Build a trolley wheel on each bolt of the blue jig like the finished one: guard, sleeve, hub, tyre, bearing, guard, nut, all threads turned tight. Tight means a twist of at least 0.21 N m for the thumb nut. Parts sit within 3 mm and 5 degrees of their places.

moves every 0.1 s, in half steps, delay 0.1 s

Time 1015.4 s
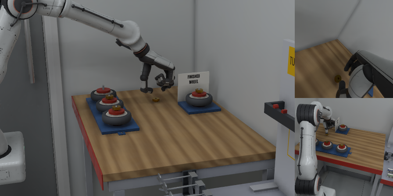C518 R507645705500600500587500550023t524536654i524598657m509562605r486557594l469555585e395547638

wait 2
R497498497
hold
R498498496
hold
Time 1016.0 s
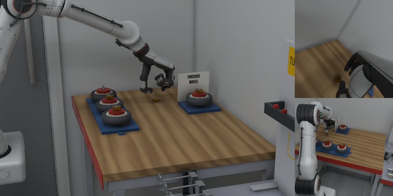C518 R507645705500600501587500550023t524536654i524598657m509562605r486557594l469555585e395547638

hold
R494506500500498500500
R493514503
R494522502497498499500
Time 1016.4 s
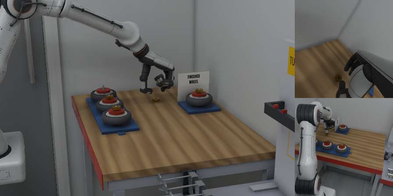C518 R507646705500600501586500551023t524536654i524598657m509562605r486557594l469555585e395547638

R497524499
R497524499
R499524498
R499522498
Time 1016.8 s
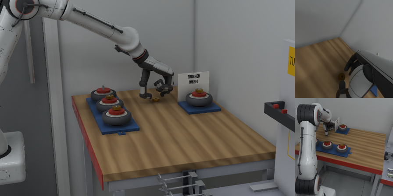C518 R506652706500600499586500551023t524536654i524598657m509562605r486557594l469555585e397548639

R498516496
R499506498
R499500498
hold
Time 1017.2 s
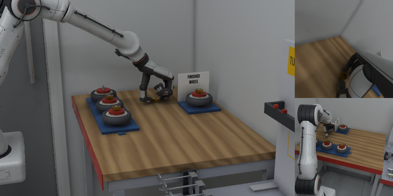C518 R506655705500600499586500551023t524536654i524598657m509562605r486557594l469555585e398548639

Ri500500499
hold
hold
R499496498
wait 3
Rt501505500i500496500
hold
Ri500496500
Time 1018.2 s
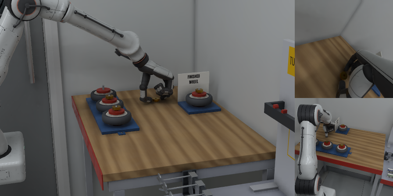C518 R506655705500600499586500551022t524537654i524597656m509562605r486557594l469555585e398548639

Rt500502500i500496500
Ri501496500
Rt500502500i501495500
Rt500502500i501495500
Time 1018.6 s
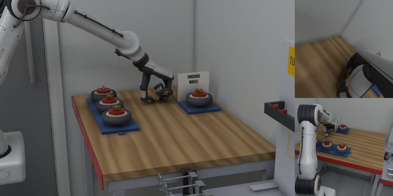C518 R506655705500600499586500551015t524541655i524592656m509562605r486557594l469555585e398548639

Rt500503500i500496500
Rt500499500i499500500
R497498499t500501499i500498499m500500499r500500499l501500499
Rt500504498i501496498m500500495r500500496l501501496
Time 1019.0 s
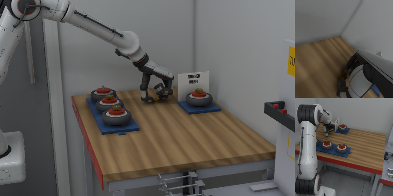C518 R506655705500600499586500551012t524542655i525589657m509562605r486557594l469555585e398548639

Rt500506497i501494497
R497490497502496499500m500500495r500500496l501501496
R493478499502492499500t501506498i501494498m500500496r500500496l501501497
R486470497500482500500t501506499m500500496r500500496l501501497
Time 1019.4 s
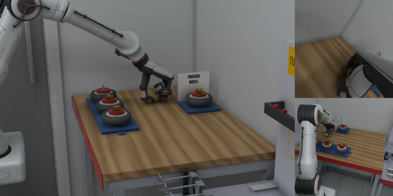C518 R506654706500600500585500552010t524543653i525588656m509562600r486557590l470556581e397548639

R473472498501472502500m500500496r500501496l500501497
R465474499501466502500i501494498m500500496r500501496l500500497
R461476501501462502500m500500496r500501496l500501497
R461480499501462502500m500500496r499501496l500501497
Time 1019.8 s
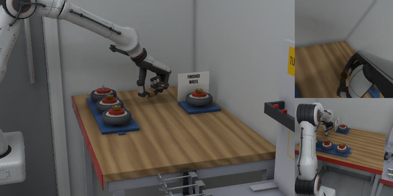C518 R501649706501600500574500567010t525544654i525588656m509562595r486558585l470558577e394546636

R461480499501462502500m500501496r499501497l500501497
R461482499501462502500
R461482499501462502500m500502498r500502498l500501499
R460482497501462502500
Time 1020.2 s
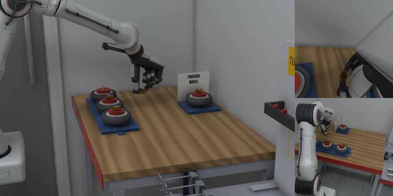C518 R493645706501600499552500585011t525543654i525588656m509563590r486559581l469559573e392545634

R460484497502462504500
R459486500502462504500
R459486500502462504500
R459484500501462502500
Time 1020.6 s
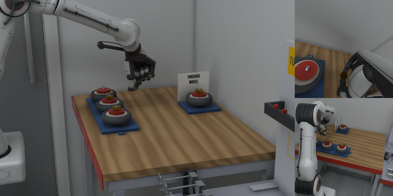C518 R485642706501600500526500597011t525543654i525588656m509564589r486560580l469560573e391544633

R460486497499462503500
R458486498499462503500
R459486500500462504500
R459486500500462504500
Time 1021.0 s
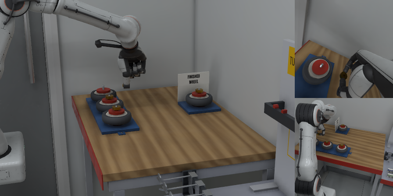C518 R476639706502600500498500600011t525543654i525588656m509564589r486560580l469560573e391544633

R459488500499462503500
R459488500499462503500
R458488498499462503500
R460488497499464503500
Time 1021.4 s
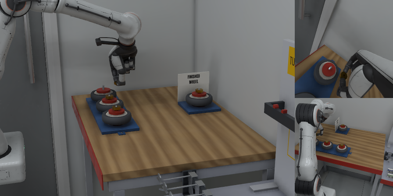C518 R468636706501600500470500595011t525543654i525588656m509564589r486560580l469560573e392545634

R462488498499464503500
R467490499499470503500
R476494499499478503500
R484494498499488503500
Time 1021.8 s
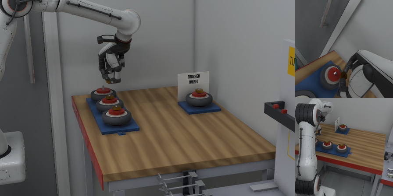C518 R460634706501600501446500584011t525543654i525588656m509564589r486560580l469560573e392545635

hold
R497498497499498503500
hold
hold
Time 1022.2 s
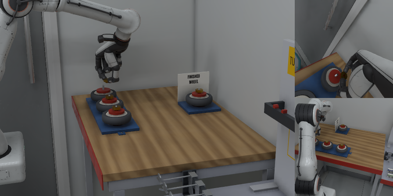C518 R458634706500600500442500581011t525543654i525588656m509564589r486560580l469560573e393545636

R486500488
R475502482501500502500
R478504483
R487506490
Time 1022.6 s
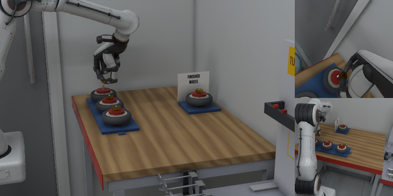C518 R456634704499600500441500581011t525543654i525588656m509564589r486560580l469560573e391544635

R496508495
R499508498
R499512498
R497518499
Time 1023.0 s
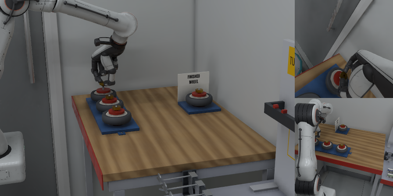C518 R454636703499600500441499581011t525543654i525588656m509564589r486560580l469560573e391544634

R499512498
hold
R498498496
hold
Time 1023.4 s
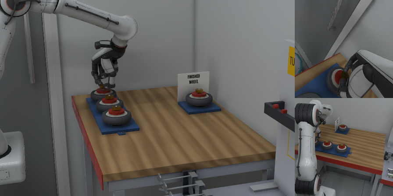C518 R454639704499600500441499581011t525544654i525588656m509564589r486560580l469560573e391544635

Rt501504499i501495498
R499498498500502500500t500501499i500498499
R496498495t500499500i500501500
R483498485505500502500t500499500i500501500
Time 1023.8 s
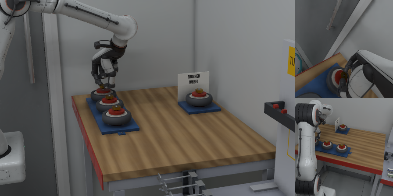C518 R454639704499600500442499582012t525543654i525588656m509564589r486560580l469560573e391544635

R474498474508498503500t500498500i500502500
R481498469506500504500t500498500i500502500
R501498476i499503500m500499503r500499502l500499502
R542500507m500498509l501497504
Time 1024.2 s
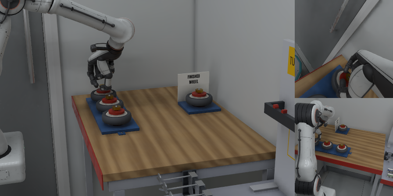C518 R451639699497600504442495581015t524541654i525591657m509564589r486560580l469560573e388543632

R568500539i499502500m500497511r500498509l501497508
R542500559m500499510
R487500551i501495498m500500505r500499506l501499505
R438496508501500497500m500501503r500500503
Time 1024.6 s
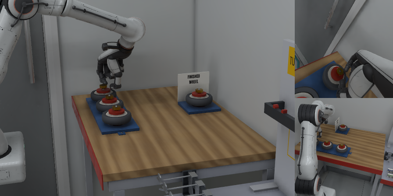C518 R459639707496600503442495581016t524540654i524594657m509561601r486558588l469556580e397547637

R425496460m500500503r500500503l500500502
R459498437r500500503l500500502
R511500448t505508498
R561498490t501503500r500499502l501500501
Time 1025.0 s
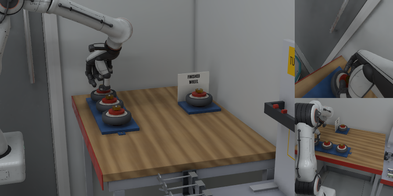C518 R449639700498600504442495581017t524539654i525593656m509561604r486558592l469556583e387542632

R572500537t500501500l501500501
R540500559i499496499
R485502552t500499500i500494498
R437498509i500499500m500500501
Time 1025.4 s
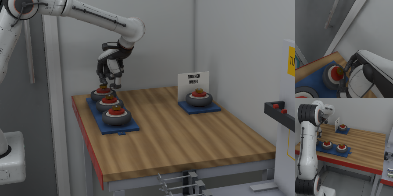C518 R459640707496600503442495581015t524541654i524593656m509562605r486557593l470556584e397547637

R425496460
R459496437
R508498447t506508498
R558500489t501503499
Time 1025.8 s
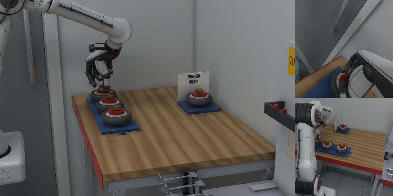C518 R449639700498600504442495581017t524539655i525593656m509561605r486557594l470556584e387542632

R574502537t500501500
R542502560i499496499
R487504553i500494498
R438496508
